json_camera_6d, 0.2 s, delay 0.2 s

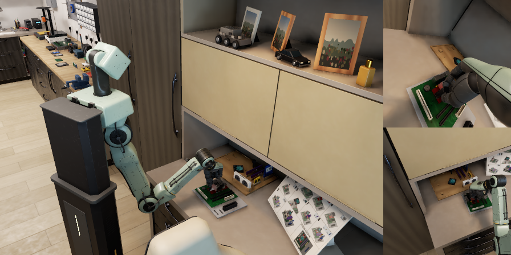R 103 288 1703, -1 88 47, 50 -41 77, 7, tips 14 37 149, 26 71 150, 8 54 84, -13 51 75. Base. Camera 1148, 1 -88 -47
{"arm": {"position": [0.103, 0.288, 1.703], "rotation": [-0.867, -0.241, 0.437, 0.499, -0.406, 0.766], "gripper": 0.007, "thumb": [0.014, 0.037, 0.149], "index": [0.026, 0.071, 0.150], "middle": [0.008, 0.054, 0.084], "ring": [-0.013, 0.051, 0.075]}, "base": [0.000, 0.000, 0.000]}

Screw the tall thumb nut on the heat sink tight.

{"arm": {"position": [0.103, 0.288, 1.702], "rotation": [-0.866, -0.241, 0.438, 0.500, -0.404, 0.766], "gripper": 0.011, "thumb": [0.019, 0.033, 0.148], "index": [0.021, 0.076, 0.150], "middle": [0.008, 0.054, 0.083], "ring": [-0.013, 0.051, 0.075]}, "base": [0.000, 0.000, 0.000]}
